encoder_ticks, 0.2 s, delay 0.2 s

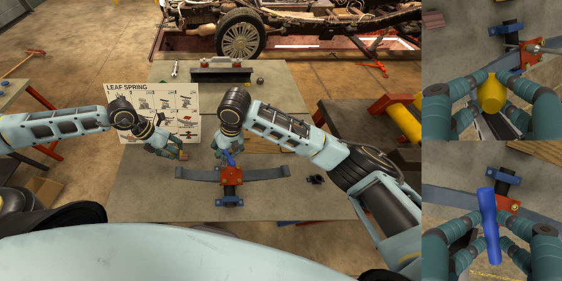R joints 61 14 -73 101 63 -103 140, 393 14 285, 0 0 -100, 50 -87 0, 11, tips 18 -17 131, 19 11 130, -19 15 131, -19 -13 130. L joints 68 80 -90 128 -88 52 -49, 365 194 267, 6 -47 -88, -2 -88 47, 7, tips 18 11 130, 19 -12 129, -19 -11 130, -19 11 129. Torso joints 892. Base. Head 12 57. Camera 122 16 774, 53 11 -84, 20 -98 0
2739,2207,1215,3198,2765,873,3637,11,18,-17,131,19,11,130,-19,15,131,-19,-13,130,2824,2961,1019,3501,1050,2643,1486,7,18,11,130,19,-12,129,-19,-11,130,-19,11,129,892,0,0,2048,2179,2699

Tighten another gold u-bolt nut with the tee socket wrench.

2804,2223,1154,3202,2823,923,2996,1,18,12,115,19,-23,107,-20,-27,99,-19,22,107,2825,2962,1020,3503,1051,2645,1487,0,16,-12,118,22,24,103,-16,25,104,-16,-24,104,891,0,0,2048,2178,2698
